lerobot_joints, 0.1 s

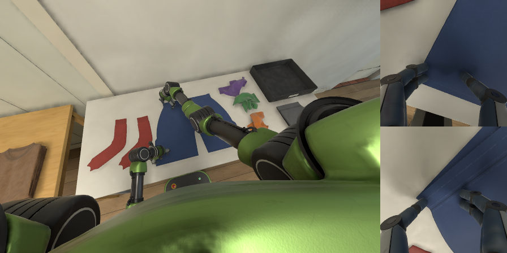R joints -16 41 38 29 -48 133, 708 -3 19, -1 0 -100, -65 -76 0, 59, tips 0 -39 145, 12 38 146, -12 38 146. L joints -11 -26 121 34 -75 118, 316 114 19, 0 1 -100, 34 -94 -1, 59, tips 0 39 146, 12 -37 146, -12 -37 146. Torso joints 660. Base. Camera 93 -15 845, 42 -12 -90, -26 -97 0
{"right_j1.pos": -15.8, "right_j2.pos": 41.0, "right_j3.pos": 38.3, "right_j4.pos": 28.7, "right_j5.pos": -48.3, "right_j6.pos": 133.0, "right_grip.pos": 47, "right_thumb_x.pos": 0.0, "right_thumb_y.pos": -38.9, "right_thumb_z.pos": 145.2, "right_index_x.pos": 11.5, "right_index_y.pos": 37.6, "right_index_z.pos": 146.3, "right_middle_x.pos": -11.5, "right_middle_y.pos": 37.6, "right_middle_z.pos": 146.3, "left_j1.pos": -11.3, "left_j2.pos": -25.9, "left_j3.pos": 121.3, "left_j4.pos": 34.3, "left_j5.pos": -75.3, "left_j6.pos": 118.0, "left_grip.pos": 47, "left_thumb_x.pos": 0.0, "left_thumb_y.pos": 39.2, "left_thumb_z.pos": 145.6, "left_index_x.pos": 11.5, "left_index_y.pos": -37.3, "left_index_z.pos": 146.4, "left_middle_x.pos": -11.5, "left_middle_y.pos": -37.4, "left_middle_z.pos": 146.4, "t1.pos": 660.5, "forward.pos": 0.0, "left.pos": 0.0, "turn_left.pos": 0.0}

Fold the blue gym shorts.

{"right_j1.pos": -15.7, "right_j2.pos": 41.7, "right_j3.pos": 36.0, "right_j4.pos": 29.4, "right_j5.pos": -47.0, "right_j6.pos": 131.9, "right_grip.pos": 47, "right_thumb_x.pos": 0.0, "right_thumb_y.pos": -38.7, "right_thumb_z.pos": 145.4, "right_index_x.pos": 11.5, "right_index_y.pos": 37.4, "right_index_z.pos": 146.4, "right_middle_x.pos": -11.5, "right_middle_y.pos": 37.4, "right_middle_z.pos": 146.4, "left_j1.pos": -11.1, "left_j2.pos": -25.8, "left_j3.pos": 120.6, "left_j4.pos": 34.5, "left_j5.pos": -74.9, "left_j6.pos": 117.5, "left_grip.pos": 47, "left_thumb_x.pos": 0.0, "left_thumb_y.pos": 39.5, "left_thumb_z.pos": 145.1, "left_index_x.pos": 11.5, "left_index_y.pos": -37.7, "left_index_z.pos": 146.5, "left_middle_x.pos": -11.5, "left_middle_y.pos": -37.7, "left_middle_z.pos": 146.5, "t1.pos": 660.4, "forward.pos": 0.0, "left.pos": 0.0, "turn_left.pos": 0.0}
